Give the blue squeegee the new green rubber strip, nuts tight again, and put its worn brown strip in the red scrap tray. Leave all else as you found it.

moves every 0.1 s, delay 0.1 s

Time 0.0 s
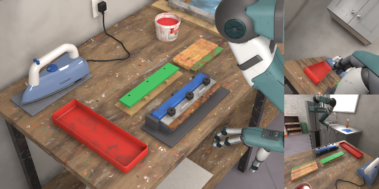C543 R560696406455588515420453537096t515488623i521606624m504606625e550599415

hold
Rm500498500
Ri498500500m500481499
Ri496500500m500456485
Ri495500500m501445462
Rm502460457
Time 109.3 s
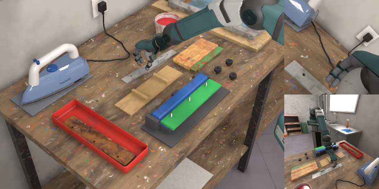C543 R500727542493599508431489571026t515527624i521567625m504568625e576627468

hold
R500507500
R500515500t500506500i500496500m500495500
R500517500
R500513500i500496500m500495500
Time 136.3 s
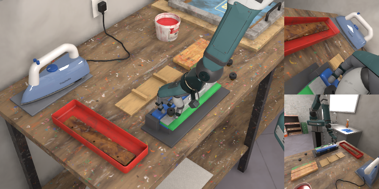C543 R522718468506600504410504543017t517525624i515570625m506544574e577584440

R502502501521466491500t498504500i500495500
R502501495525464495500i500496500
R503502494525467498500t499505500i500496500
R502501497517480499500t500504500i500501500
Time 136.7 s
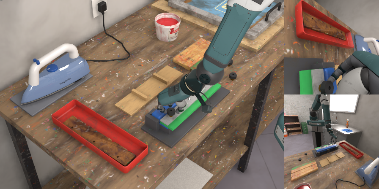C543 R523719470507593537400508500013t515528624i515568626m506543574e576584439

R501500499506493500500t500504500i500501500
R500499501494506500500t500500499i500497500
R499499502487516500500t500504499i501492499m500500499
R498499504480526501500t501508498i502487497m500500497
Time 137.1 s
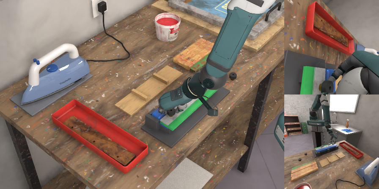C543 R523719470505591541400508495012t515529624i515568626m506543574e575584439

R499499505476535503500t501511497i502487496
R501499506475540506500m500500497
R502499506477541509500t503512497i501488497m500500497
R503499505479540512500m500500497
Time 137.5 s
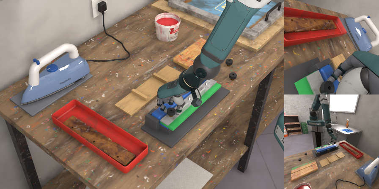C543 R523719470511599504409508540010t514530624i516566625m506544571e577584441

R504500504481540514500m500500497
R506501504483539518500
R506501503484537520500m500500497
R506501502487531519500
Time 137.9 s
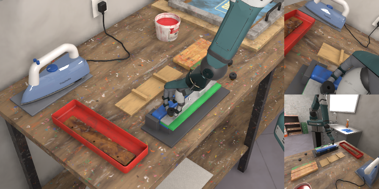C543 R523719470483596479442508581010t513530624i516566625m506544567e578584443

R505501502491522516500t504509498i501491498
R504501501495513511500t502503499i500497499m500500501
R503501501498506505500t501499500i500501500m500500502
R501500501502496497500t501497500i500503500
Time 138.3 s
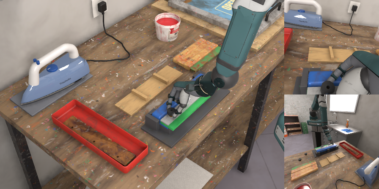C543 R524719470459588476464509593011t512529624i516567626m506544566e577586445

R498499501505486489500t501495500i500504500
R496498500510475482500
R495498499514466478500t500498500
R495499498517461479500i500502500
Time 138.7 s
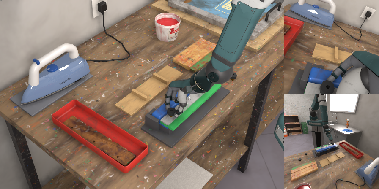C543 R524719471481596478444508583018t513524624i516570626m506544567e578585444

R495499497518460482500t501499500i499500500m500500501
R497499495520459486500m500500503
R498500494522459489500
R499501494524459492500i500499500m500500502
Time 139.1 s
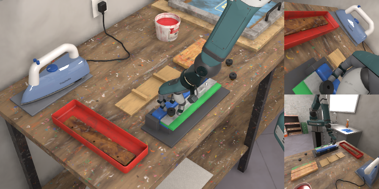C543 R524719470510599504409508541019t514524624i515571626m506544569e578584442

R500501494525461494500t501504500i500494500m500500505
R501502495523468497500
R501502496518477499500t501504500i500494500
R502501497510488500500t501504500i500499499
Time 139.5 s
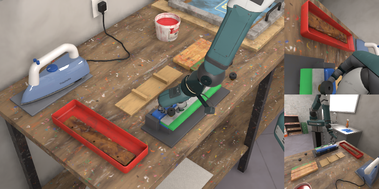C543 R523719470506591541400508495013t515527624i515567626m506543574e576584439

R501500499503497500500
R500499501493508500500t500501500i500494499
R499499503484519500500t500505499i501488498m500500497
R499498505477531502500t501509497i502485496
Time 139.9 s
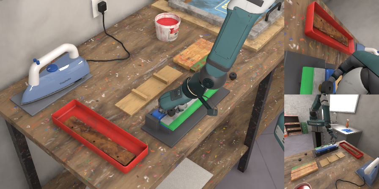C543 R523719470506591540400508496012t515528624i515567626m506544574e575584439

R500499506473540505500t501510497m500500497
R501499507472547509500t503511497i502488497m500500497
R504499506474549513500m500500497
R505499505479544515500t507512497m500500497
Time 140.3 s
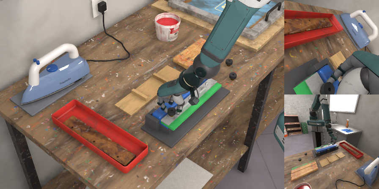C543 R523719470508600498413508549011t511528624i516564625m506544570e577584441

R506500504484536514500m500500497
R505501503489526512500t509511498m500500497
R505501503493518509500t505508498i500491497
R505501503495511506500t498502499i500497499m500500501
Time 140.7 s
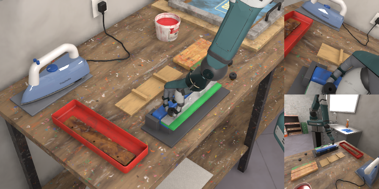C543 R523719470483596478442508581010t515529624i516564626m507544566e578584443

R505501502497506503500t495498500i500502500m500500502
R505500502499503501500t496496500i500504500
Rt497495500i500504500
hold
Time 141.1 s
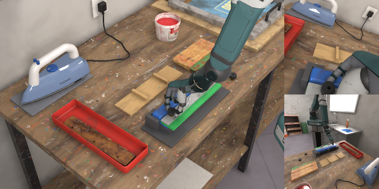C543 R524719471478595476448509585015t511526624i516568626m507544568e578585444

Rt500498500i500502500m500500501
R500499500501498499500t502495500i499506500m500500503
R499492500507489496500t503495501m500500505
R499484500513479493500t503496501
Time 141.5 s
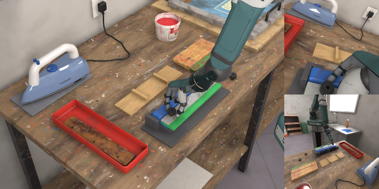C543 R524719471479595477446508584022t512521624i516573626m506544570e578584444

R504479504517474490500t503498501m500500503
R511479510517475489500
R523485522512486492500t501500500
R533492533507498495500
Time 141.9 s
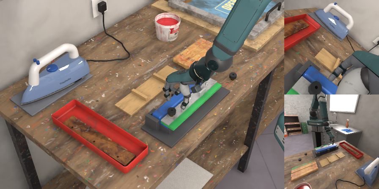C543 R527711474497600495422500562026t515518625i516575626m506544574e583578442

R541497541503507497500
R545500545501512499500
R547501547500515500500
R548502548500515500500
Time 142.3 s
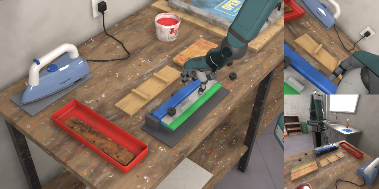C543 R544710491500600500429500570026t515519625i516575626m506544574e591576448

R548502548500515500500
R548501548500515500500
R548501548500515500500
R549502548501514500500
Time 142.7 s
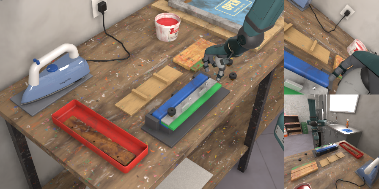C543 R562710510500600499445500584026t515519625i516575626m506544574e600577457

R549504548501513500500
R547509545500513500500
R538521536500510500500
R527534525500507500500
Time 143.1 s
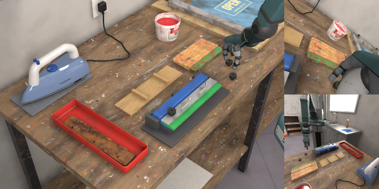C543 R580713528500600500462500592026t515519625i516575626m506544574e609580466

R515538514
R507534506
R503521501
hold
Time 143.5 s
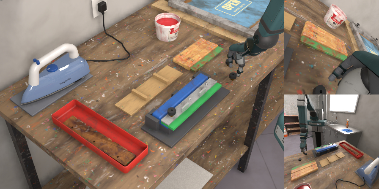C543 R585727533500600499466501594026t515519625i516575626m506544574e610592475

hold
R500500500500500500500
R500501500t500502500i499499500
R500506500t501506499i500495499
R499511500t500506500i500495500
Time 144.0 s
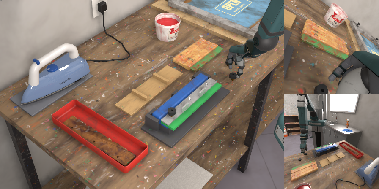C543 R585728533500600500466500594026t515519625i515575626m506544574e610593476

R499513500t500505500i500495500
R499511500t500504500i500496500
R500506500t500504500i500495500
Rt500504500i500495500
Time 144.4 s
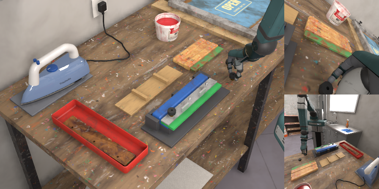C543 R585733533500600500466500594015t515526624i515569625m507544574e609598478

Rt500504500i500495500
Rt500502499i500497499
Rt500507498i501493498m500500498
Rt501511497i502489497m500500497
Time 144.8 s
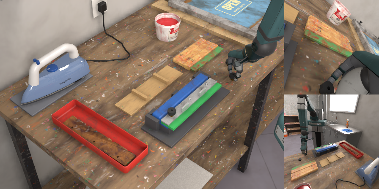C543 R585733533500600500466500594013t515527625i515566626m507544574e609598478

Rt501512497m500500497
Rt501512497i501489497m500500497
R500499500m500500497
R500492500m500500497
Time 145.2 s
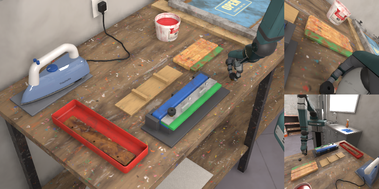C543 R585733533500600500466500594011t515528624i516565625m507544570e609598478

R500483500m500500497
R500473500
R499465499t502512497m500500497
R493459493500498500500
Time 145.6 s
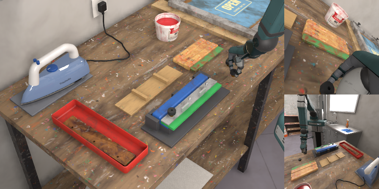C543 R585725533500600500466500594011t515528624i515565625m507544566e611590474

R484458485500495500500m500500497
R472470474500492500500
R461484464500489500500
R455495459499488500500m500501499
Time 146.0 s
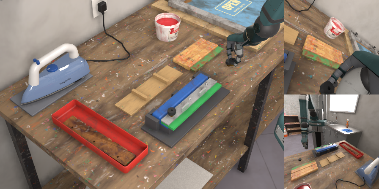C543 R577711525500600501458499591011t515529624i515565625m507544563e608579464

R454499458499487500500
R454500457500487500500
R453500457500486500500
R454500458499487500500
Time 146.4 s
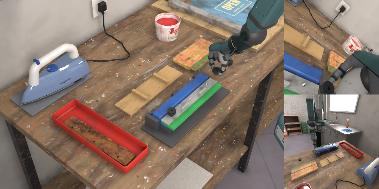C543 R561710511500600500444500583011t515529624i515565625m507545563e601577458

R457501460499488500500
R463503465500489501500
R470505471500491501500
R480510481500494501500
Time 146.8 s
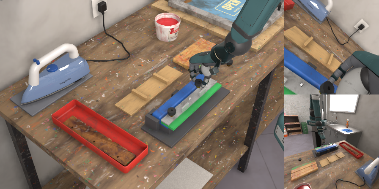C543 R545711495500600500430500572011t515529624i515565625m507545563e592577451

R489514490
R495511496
hold
R500500499500500500500
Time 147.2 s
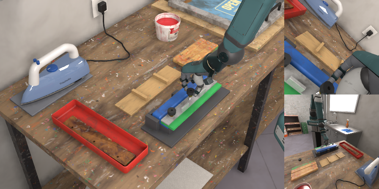C543 R540715490500600500427500568011t515529624i515565625m507545563e588580451

hold
R500500500
R500501500
R500502500
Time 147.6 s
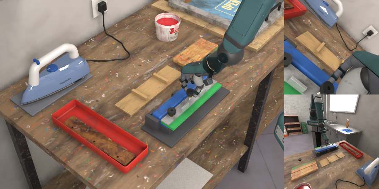C543 R539715490500600500427500568011t515529624i515565625m507545563e587581451

R500503500
R500503500
R501504500
R501503500
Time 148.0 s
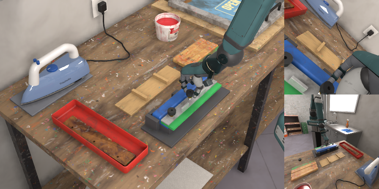C543 R539716490500600500427500568011t515529624i515565625m507545563e587581451

R500502500
hold
hold
hold
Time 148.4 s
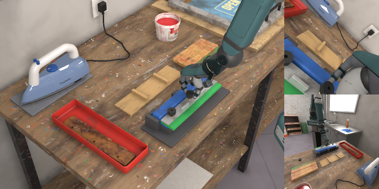C543 R539717490500600500427500568011t515529624i515565625m507545563e587582452

R501502500
R501504500
R500504500499502501500
R500501500497507503500
R502501501493516508500
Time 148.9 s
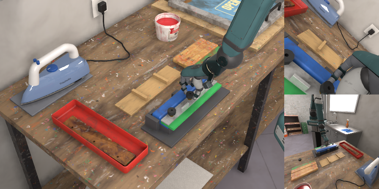C543 R539718490499600500427500569011t515529624i515565625m507545563e586583452

R503501502489524514500
R505502501488530519500
R505502501488531522500
R506503500490528524500
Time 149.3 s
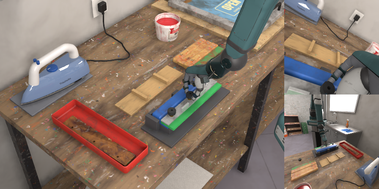C543 R540718490480597489451499587011t514529624i515565625m507545563e587584454

R505503500493524523500t502508498i501492498
R504502500496516516500t501503499i501497499
R502501500499506507500t500499500i500501500
R498499500503490490500t500497500i500503500
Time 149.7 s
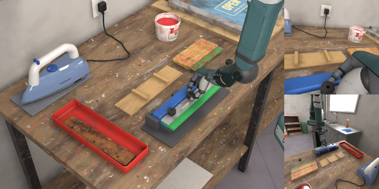C543 R540718490449586491482500598011t514529624i515566625m507545563e585588457

R495498500507475475500t500496500i500504500
R494496500512466470500
R494497498514463473500i500501500m500499502
R489499492513466480500m500499506
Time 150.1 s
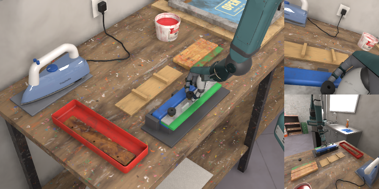C543 R540718490476596489455499589017t514525624i515569625m507545563e587584454

R487501484510472486500
R496500481506483493500m500500506
R509499484m499500506
R514499499500501500500
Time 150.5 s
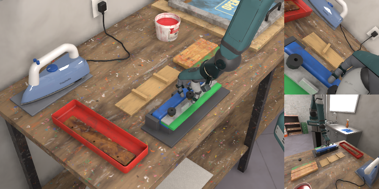C543 R538719485500600500424500566017t514524624i515570625m507544569e585583450

R512501514500505500500t501499500
R515501519500506500500m500500502
R521501519499506500500m500500501
R506501523499505500500i498492499
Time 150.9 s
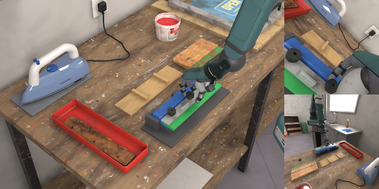C543 R541718487500600501427499568021t515524624i516576626m506544574e587582452

R483500525500502500500i499491499
R476500511500498500500i500497500
R483500491500496500500i501500500
R485500483500495500500t502502500
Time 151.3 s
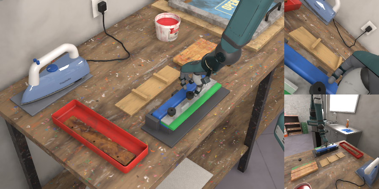C543 R539719495500600500428500570020t513522624i515569625m506543574e587584454

R483500483500495500500t507504501i500501500
R498500479t508507500
R519500475t506510500
R526500490500502501500t501504500
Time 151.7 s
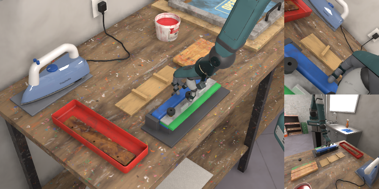C543 R535719487500600500424501565020t515521625i515570625m506543574e584584451

R518499510500504500500t499500500
R516501518500506500500t498498500
R520501519500506500500i498495499
R506500523i498491499
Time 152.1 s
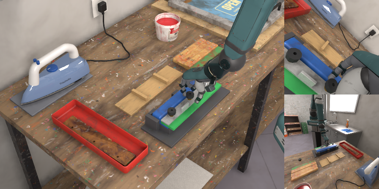C543 R541718487500600500427500568021t516525625i516577626m506543574e587582452

R483500526i499490499
R475500511500498499500i500497500
R483500491500496500500i501500500
R486499482500495500500
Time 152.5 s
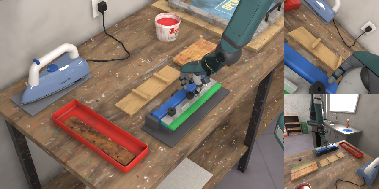C543 R538719494501600500428501569020t511521624i515569625m506543574e586584453

R484500482500495500500t507504500i500501500
R497500479t508506500
R518500476t506509499
R525499490500502501500t502503499
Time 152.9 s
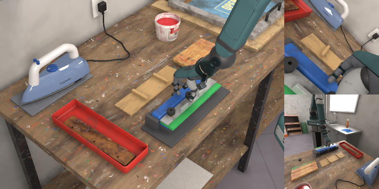C543 R536719486501600500424501565019t516523625i515570625m506543574e585583450

R518499509500505501500t499500500
R516501518500506500500
R520501519500506499500t498499500
R506500523i499491499
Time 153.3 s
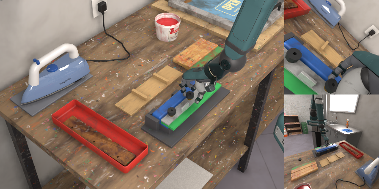C543 R541718487499600500427499568021t516524624i516577626m506543574e587582452

R483500525500501500500i499490499
R475501511500498500500i500497499
R483501491500496500500i500501500
R486499482500495500500
